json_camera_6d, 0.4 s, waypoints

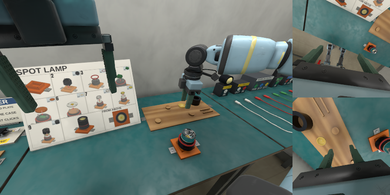R 184 22 504, -1 85 53, 1 53 -85, 51. L -118 -8 179, 0 85 53, 88 -25 40, 110. Base. Camera 378, 0 -85 -53
{"right": {"position": [0.184, 0.022, 0.504], "rotation": [1.000, 0.004, 0.016, 0.011, 0.529, -0.848], "gripper": 0.051}, "left": {"position": [-0.118, -0.008, 0.179], "rotation": [-0.470, -0.467, 0.749, 0.883, -0.249, 0.399], "gripper": 0.110}, "base": [0.000, 0.000, 0.000]}

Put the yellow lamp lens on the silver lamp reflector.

{"right": {"position": [0.201, -0.002, 0.575], "rotation": [0.928, -0.189, 0.321, 0.373, 0.494, -0.785], "gripper": 0.051}, "left": {"position": [-0.118, -0.007, 0.179], "rotation": [-0.470, -0.467, 0.749, 0.883, -0.249, 0.399], "gripper": 0.110}, "base": [0.000, 0.000, 0.000]}
